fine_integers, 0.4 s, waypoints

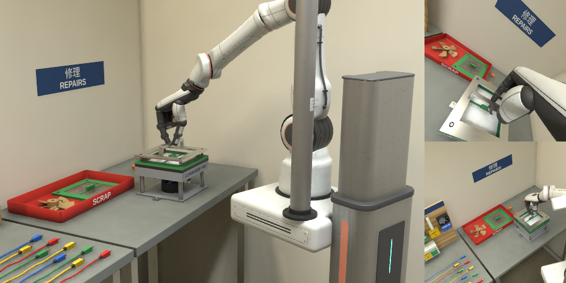R 554 123 183, 1 1 -100, 94 34 1, 0, tips 21 51 175, 23 79 177, 9 63 89, -15 60 79, -31 60 72. Base. Camera -953 1188 605, 75 -62 -23, -64 -77 0
55377,12333,18252,18070,25636,168,0,2117,5119,17544,2290,7945,17708,929,6324,8941,-1455,6028,7942,-3139,5953,7214,0,0,0

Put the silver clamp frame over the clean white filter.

55402,12314,18136,18064,25632,170,0,2615,8320,16244,2966,4705,16172,929,6424,8841,-1455,6128,7942,-3050,5875,7254,-20,-9,-1
